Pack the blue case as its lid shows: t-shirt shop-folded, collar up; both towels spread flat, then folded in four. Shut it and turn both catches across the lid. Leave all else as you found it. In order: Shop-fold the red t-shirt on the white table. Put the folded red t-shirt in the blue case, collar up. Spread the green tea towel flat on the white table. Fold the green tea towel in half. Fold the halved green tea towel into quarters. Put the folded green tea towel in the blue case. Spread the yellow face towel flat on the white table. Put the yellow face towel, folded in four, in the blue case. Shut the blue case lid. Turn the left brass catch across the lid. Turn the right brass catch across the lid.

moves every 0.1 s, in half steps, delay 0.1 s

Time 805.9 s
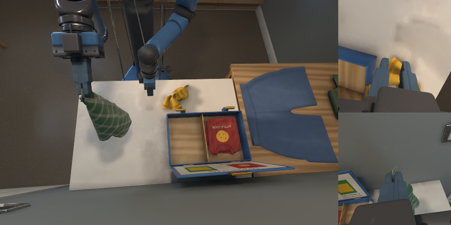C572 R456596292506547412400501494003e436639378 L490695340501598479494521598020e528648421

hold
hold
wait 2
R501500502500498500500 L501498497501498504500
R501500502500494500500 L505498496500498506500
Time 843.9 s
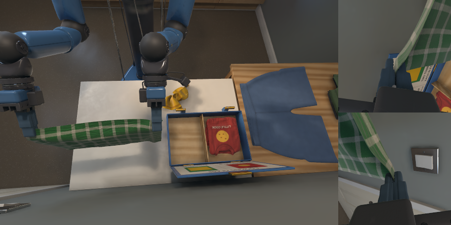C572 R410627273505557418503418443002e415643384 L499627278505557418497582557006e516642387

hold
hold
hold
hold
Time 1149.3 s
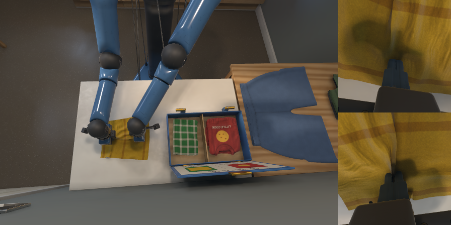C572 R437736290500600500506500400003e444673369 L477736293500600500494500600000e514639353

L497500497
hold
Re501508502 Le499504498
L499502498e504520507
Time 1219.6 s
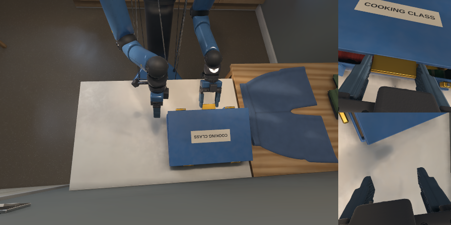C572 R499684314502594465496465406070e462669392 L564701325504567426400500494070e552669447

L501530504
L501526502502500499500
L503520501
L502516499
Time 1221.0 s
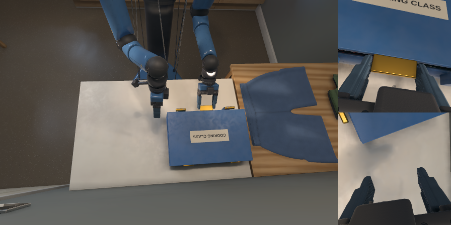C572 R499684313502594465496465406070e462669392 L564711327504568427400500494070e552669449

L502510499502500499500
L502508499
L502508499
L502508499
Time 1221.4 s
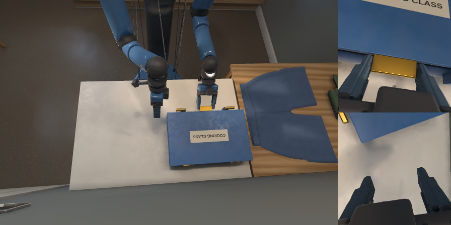C572 R499684313502594465496465406070e462669392 L564713327504569427400500494070e552669449

L501508497
L501508497
L501506497
L501504497502500499500
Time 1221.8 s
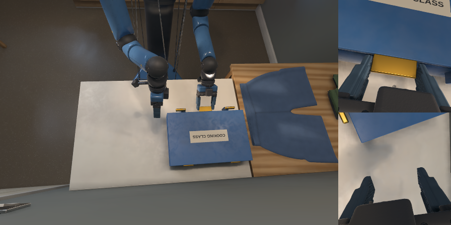C572 R499684313502594465496465406070e462669392 L564715327504569427400500494070e552669449

L501504497
L501504497
L501504497
L501504497
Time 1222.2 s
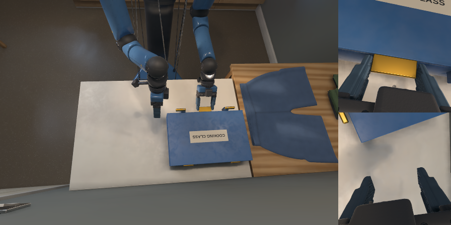C572 R499684313502594465496465406070e462669392 L564717327504569428400500494070e552669449

hold
hold
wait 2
L500500500
hold
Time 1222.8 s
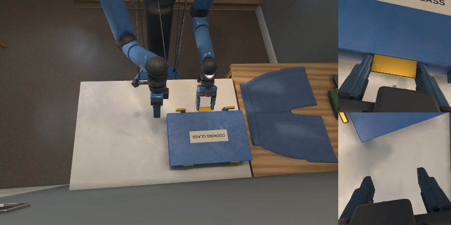C572 R499684314502594465496465406070e462669392 L564717327504569428400500494070e552669448

R500498500
hold
hold
hold
hold
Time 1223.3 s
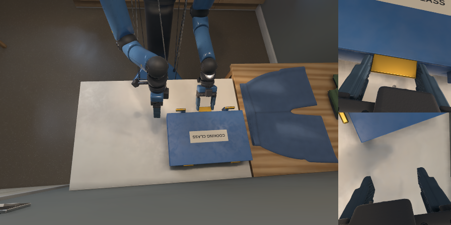C572 R499683313502594465496465406070e462669392 L564717327505569428400500494070e552669449

hold
R500500500500500500492 L500500500500500500514
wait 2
R500500500500500500492
hold
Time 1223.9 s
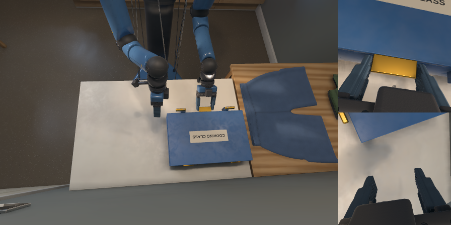C572 R499683313502594465496465406055e462669392 L564717327505569428400500494077e552669449

R500500500500500500496
hold
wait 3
L500498500
R503500501 L501496502
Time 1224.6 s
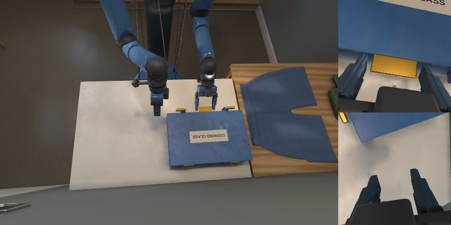C572 R499684313502594465496465406050e462669392 L564717327505569428400500494084e552669449

R505502503502498499500 L501494504503500501500
R508502504 L502490508
R509502503 L500486508502500499500
R509502503 L499484509504500499500
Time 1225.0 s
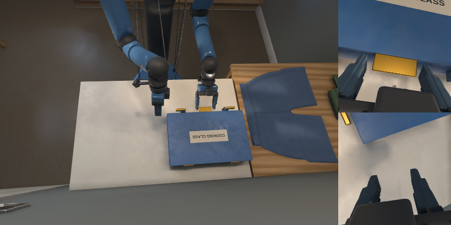C572 R500684314502594466497466406050e462669392 L564715328504570429400500494084e552669449

R509504503503500501500 L499484509
R512504505 L501482510503500501500
R512504505 L501482510504500501500
R513506507502498499500 L500482508
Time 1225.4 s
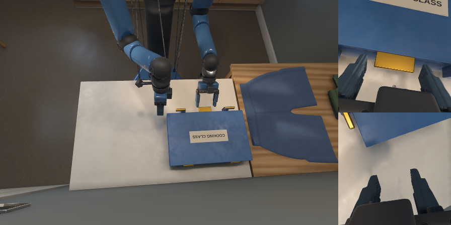C572 R503685315501594467497467406050e463669392 L564712330504572430400500494084e552668450

R513506507 L500484506504500501500
R514504506503498501500 L501486504506496505500
R516506505504498501500 L503484501507490508500
R516508505 L504486501507486510500
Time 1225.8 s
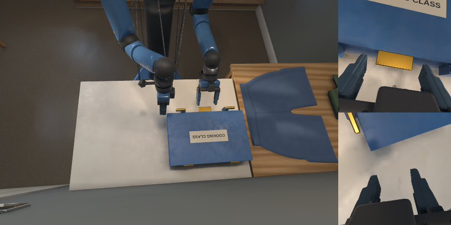C572 R506686316502595469499469405050e464669392 L564708332504574433400498492084e552668450

R516508505503500501500 L508486500508484512500
R516506505503500501500 L511484501508482512500
R516506505504498501500 L513486500508482512500
R519508507 L515486500509482514500
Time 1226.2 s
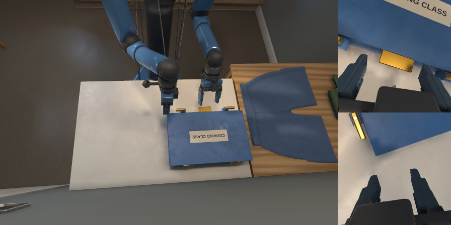C572 R509688317501596471499471404050e466668391 L566705332505579439403490479084e552669447

R519508507502498499500 L516486499509480514500
R519508507504500499500 L519488500509480514500
R519508507504500501500 L521488500509480514500
R519508507504498501500 L521490500511480515500
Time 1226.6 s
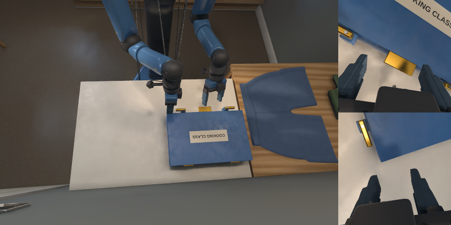C572 R513690319502596474500474403050e467667391 L570702332505583445409481464084e551671441

R519508507 L521492500511480515500
R518508505503498501500 L520494498509480514500
R516508505504498501500 L520496498509478514500
R517508507 L521496500510476513500
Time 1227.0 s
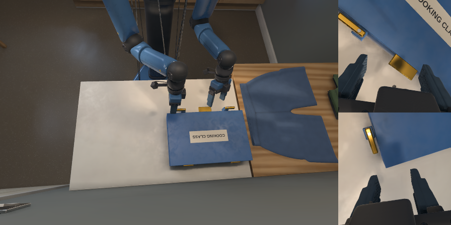C572 R518692320501597476502476403050e469667390 L574701331503587451418475448084e552672434

R517508507504500501500 L521498500510472512500
R514508506504498501500 L523500499510470512500
R514508506 L523500499509470510500
R514508506502500499500 L523498499509472510500
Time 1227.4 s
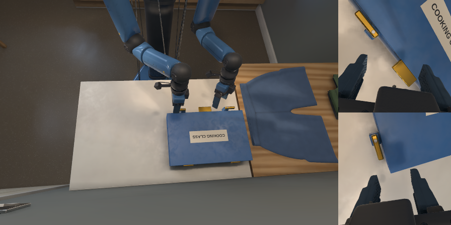C572 R521694321501598479503479402050e471666389 L579700331505591459434472430084e553673428

R514508506504500501500 L522498497509472510500
R514508506504498501500 L522500497509472510500
R514508506 L520500498509472510500
R512506505502498499500 L520500498509474510500
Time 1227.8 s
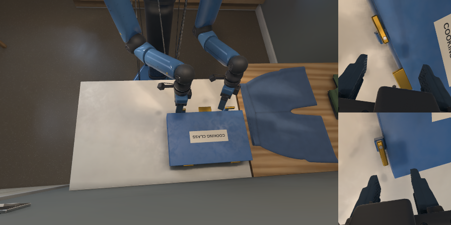C572 R524696322501598482504482402050e473665388 L584701331506594467453473416084e555673421

R512506505 L520498498507474508500
R512506505504500499500 L520498498507476508500
R510506505504500501500 L520500498509478508500
R509506503 L520500498508478506500
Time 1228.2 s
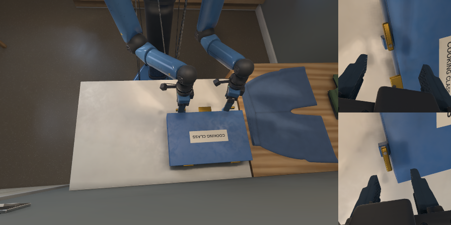C572 R527697324501599484504484401050e474665388 L589700330505596474471476407084e557673415

R509506503502498499500 L518500498506478506500
R508504504502498499500 L516500497506480506500
R506504505 L516498497506482506500
R508504504503500501500 L516498497504482507500
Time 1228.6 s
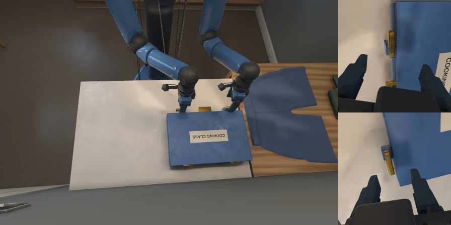C572 R529698324501599485505485401050e475664387 L593700329504598479488480403084e560672410

R506504505 L515500500504484505500
R505502503502500499500 L512500498506486505500
R505504503 L510500499506488505500
L510498499503490503500
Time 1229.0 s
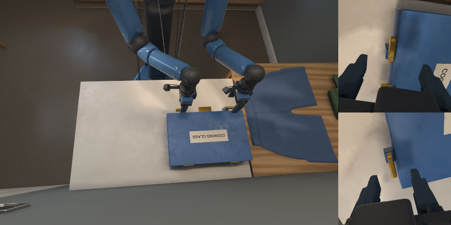C572 R530699325501599487505487401050e476664387 L596701329502599483500483401084e562672406

R503502501502498499500 L508498500501492502500
L504500499501494502500
R501500502500500500500
hold
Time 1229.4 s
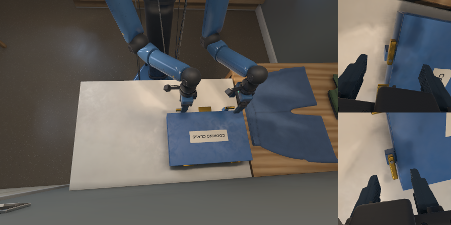C572 R531700325501599488506488401050e476664387 L597701329501599485506485401084e563671404

hold
hold
R500500500500500500492 L500500500500502500494
R499504498503500501500 L500502500502502499500
R499508498 L500508500504500499500
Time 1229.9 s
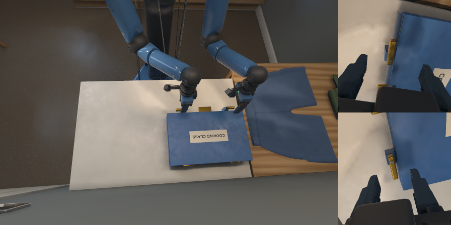C572 R531700325501599488506488401050e476664387 L597701329501599485505485401084e564671404

R499512498504500501500 L499512498506500500500
R497518499506500500500 L499514498508500500500
R497520497506500500492 L499518498508500500494
R499522498508500500500 L500522500509500501500
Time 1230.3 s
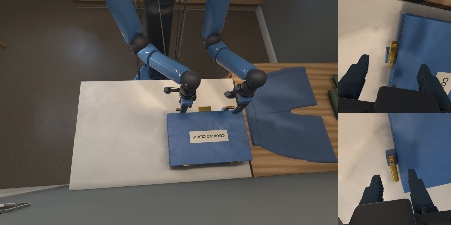C572 R530703325500600492506492401035e476663386 L597704328501600490505490401072e564671403

R500522500508500500496 L500522500511500501494
R498524501509500501500 L500522500511500501500
R498524501506500500500 L500522500508500500494
R500522500504500499500 L500520500
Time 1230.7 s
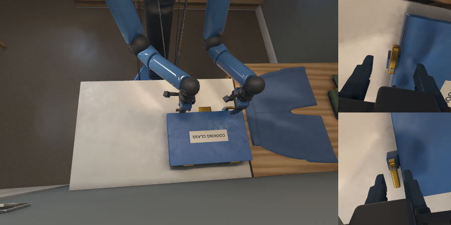C572 R530709325500600498506498400030e477662384 L597709328500600498505498400060e565670400

R500520500 L500518500503500501494
R500516500503500501500 L501518502
R500512500 L501514502502500499494
R500510500 L501510502
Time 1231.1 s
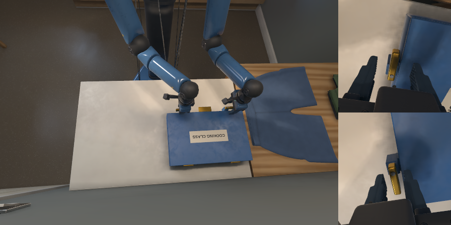C572 R530713324499600500506500400030e477662383 L597713328500600500505500400048e565670400

L500506500500500500494
hold
L498498501500500500494
R501500502
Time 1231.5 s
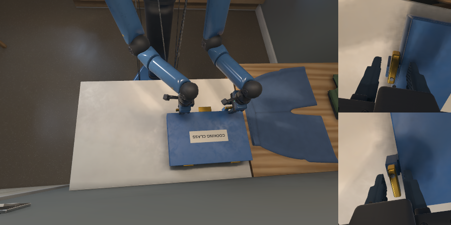C572 R530714324500600500506500400030e477662383 L597714328500600500505500400036e565670400

L500500500500500500494
hold
R500500500500500500492 L500500500500500500492
hold
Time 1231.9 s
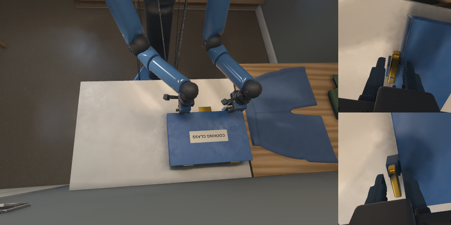C572 R530714325500600500506500400030e477662383 L597714328500600500505500400024e565670400

R500498500500500500492 L500498500500500500492
hold
L500498500500500500494
R500500500500500500492
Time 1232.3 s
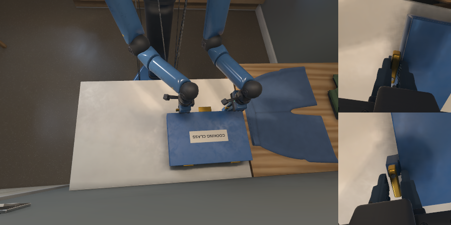C572 R530714325499600500506500400022e477662383 L597714329500600501505501400012e565670400

hold
R500500500500500500492
L499500498500500500495
hold
R500500500500500500494
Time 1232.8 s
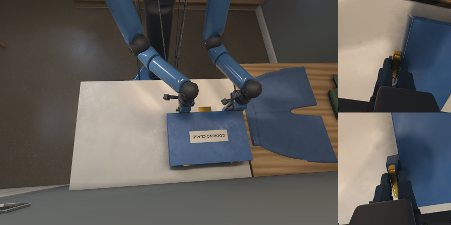C572 R530714325499600500506500400014e477662383 L597714329500600500505500400012e565670400

hold
hold
hold
R500500500500500500495
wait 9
R500500500500496500500 L499500498500504500500
R499500498500492500500 L499500498500508500500
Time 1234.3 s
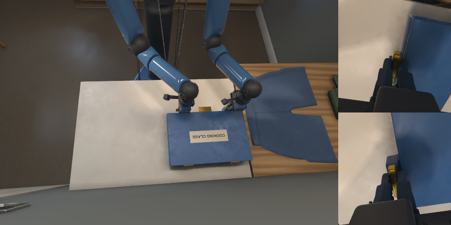C572 R530714325500600500506500400012e477662383 L597714329500600500505500400012e565670400

R499500498500488500500 L499500498500512500500
R499500498500486500500 L499500496500514500500
R499500498500484500500 L499500496500516500500
R499500498500484500500 L499500496500516500500
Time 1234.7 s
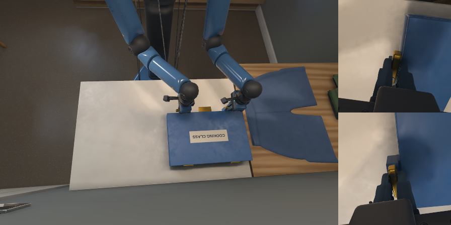C572 R530714324500600500514500401012e477662383 L597714328500600500497500400012e565670400

R499500498500482500500 L499500496500518500500
R499500498500478500500 L499500496500520500500
R499500498502478499500 L499500496500522500500
R499500498502476499500 L499500496500524500500
